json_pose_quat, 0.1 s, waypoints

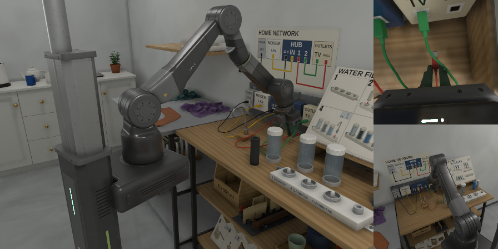R 679 -249 861, 32 -11 -94, -33 -94 0, 14. Base. Camera -503 -806 1344, 66 68 -33, 71 -71 -3
{"arm": {"position": [0.679, -0.249, 0.861], "rotation": [0.028, 0.971, -0.167, 0.171], "gripper": 0.014}, "base": [0.000, 0.000, 0.000]}

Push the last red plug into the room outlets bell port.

{"arm": {"position": [0.680, -0.240, 0.867], "rotation": [0.028, 0.971, -0.167, 0.172], "gripper": 0.000}}
